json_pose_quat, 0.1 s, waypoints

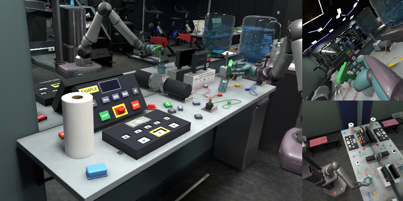R 510 -344 154, 89 43 -17, 45 -89 11, 24, tips 11 28 124, 22 71 126, 4 64 125, -12 61 121, -28 63 109. Base. Camera 126 1178 514, 48 -80 -36, -85 -53 5
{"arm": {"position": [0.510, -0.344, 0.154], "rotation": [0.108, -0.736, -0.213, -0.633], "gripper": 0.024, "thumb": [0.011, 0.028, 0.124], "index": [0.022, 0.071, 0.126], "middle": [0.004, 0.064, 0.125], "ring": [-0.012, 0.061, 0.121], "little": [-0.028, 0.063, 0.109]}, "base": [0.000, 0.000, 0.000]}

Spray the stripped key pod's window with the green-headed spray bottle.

{"arm": {"position": [0.510, -0.344, 0.151], "rotation": [0.107, -0.735, -0.213, -0.635], "gripper": 0.010, "thumb": [0.011, 0.033, 0.123], "index": [0.022, 0.068, 0.125], "middle": [0.005, 0.064, 0.125], "ring": [-0.013, 0.061, 0.121]}}
